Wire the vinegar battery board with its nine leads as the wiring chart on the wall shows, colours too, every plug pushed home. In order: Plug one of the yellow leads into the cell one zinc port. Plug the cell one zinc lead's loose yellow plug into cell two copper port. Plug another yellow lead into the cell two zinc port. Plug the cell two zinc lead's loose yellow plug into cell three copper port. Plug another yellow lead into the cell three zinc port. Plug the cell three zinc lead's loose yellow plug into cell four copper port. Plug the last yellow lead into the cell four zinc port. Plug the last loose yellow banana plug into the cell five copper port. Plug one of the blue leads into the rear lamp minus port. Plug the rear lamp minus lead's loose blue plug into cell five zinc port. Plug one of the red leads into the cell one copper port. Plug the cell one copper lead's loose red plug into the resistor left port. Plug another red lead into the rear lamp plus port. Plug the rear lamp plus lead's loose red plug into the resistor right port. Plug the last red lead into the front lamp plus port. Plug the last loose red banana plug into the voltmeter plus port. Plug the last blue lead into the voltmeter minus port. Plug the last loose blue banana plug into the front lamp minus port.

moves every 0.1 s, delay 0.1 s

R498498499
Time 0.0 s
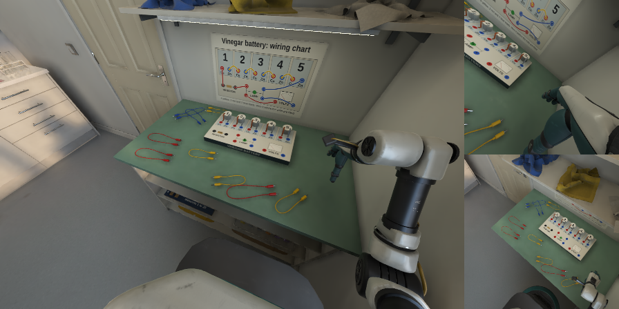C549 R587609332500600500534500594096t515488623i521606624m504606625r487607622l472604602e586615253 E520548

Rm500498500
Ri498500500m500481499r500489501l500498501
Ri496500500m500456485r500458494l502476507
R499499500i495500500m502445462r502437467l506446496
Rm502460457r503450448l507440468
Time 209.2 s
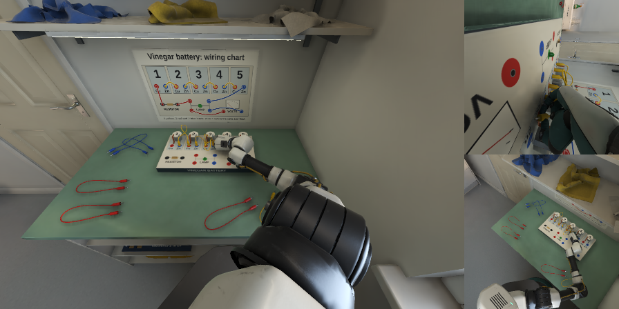C546 R489649414500561579400500500000t509537604i519555608m506545563r490543556l478542551e561611315 E450545

hold
R500504499i505479483
R500504499500500500500
Rt510516492i503484489
R500501499t503505498i501495497
R500499499t500499500i500501500
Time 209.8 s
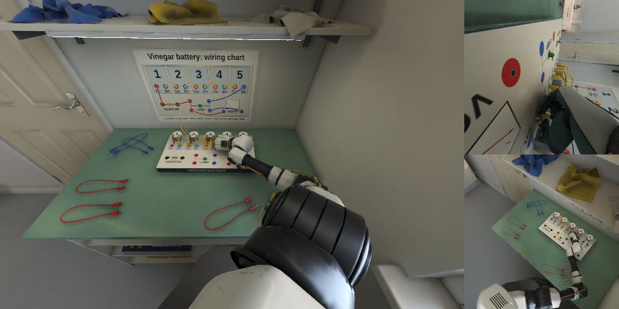C546 R489649413500561579400500499000t508537604i519555608m506545563r490543556l478542551e562611315 E450545

R499498499t500496502i499503500
R499496500t500494502i499506500m500500501
R499487500t505490502i498510499m500499505r500500503l500500503
R500479499t508491501m500499506r500498506l501498505
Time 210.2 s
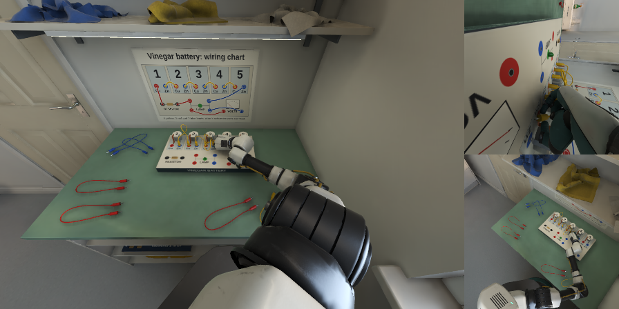C546 R489648413500562579400500500006t508532606i518560608m506545563r490543556l478542551e562610314 E450545

R501477499t508499500i500503499m500500506r500499504l501497504
R501481499i500499500m500500506r500498505l501498504
R500489499m500499505r500499504l500499504
Rr500498503l500500503
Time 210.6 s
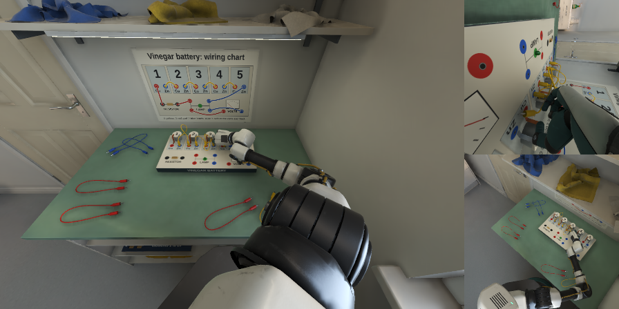C546 R489640413500561579400500500011t516528606i518565608m506544571r490541563l479539557e566605317 E450545

R499498499t501501500m500500502r500500502
Rr500500502
R499498500t501504500i501495500l501500501
R499498501t500504500
R499498502t500504500i501495500
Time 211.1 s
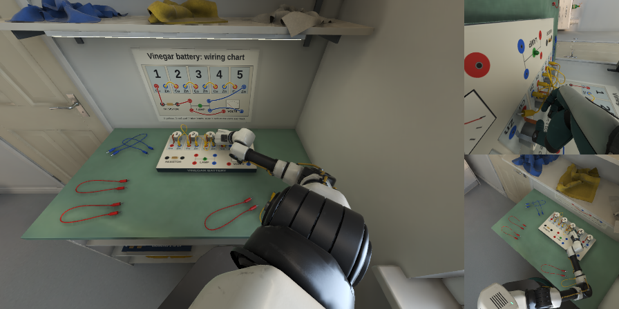C546 R489640413500561579400500500007t518531606i518562608m506544574r490540566l479539560e566604318 E450545

Ri500495500
R499499499t500502500i500495500
Rt500502500i500495500
Rt500503500i501495500
